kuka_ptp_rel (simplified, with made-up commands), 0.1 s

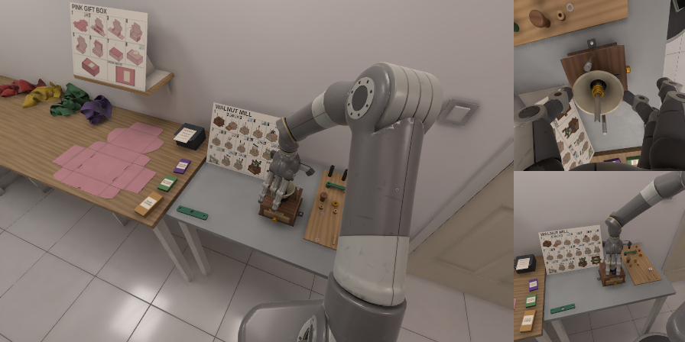R joints 17 39 23 103 -33 49 -136, 606 15 156, 0 1 -100, -76 65 1, 86, tips 0 -59 176, 30 104 172, 0 51 178, -30 105 172. Torso joints 812. Base. Camera 19 152 900, 67 -4 -74, -6 -100 0

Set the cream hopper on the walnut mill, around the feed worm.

GRIP(91.2)
SET_thumb({thumb_x 0.0, thumb_y -5.4, thumb_z 0.0})
SET_middle({middle_x 0.0, middle_y 6.6, middle_z 0.1})
